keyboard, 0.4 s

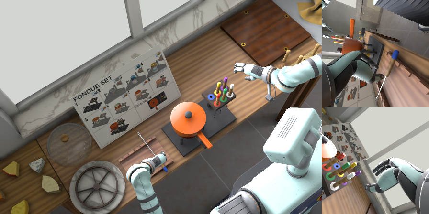R 259 1238 741, -27 89 36, -79 -42 44, 38, tips 12 14 104, 18 64 105, 3 65 106. L -81 1502 495, -15 87 47, -87 12 -48, 10, tips 13 -24 105, 12 -55 106, 5 -37 62. Base. Camera 1558, -4 90 44, 100 5 0

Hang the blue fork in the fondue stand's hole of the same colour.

L> f6 i1 j1
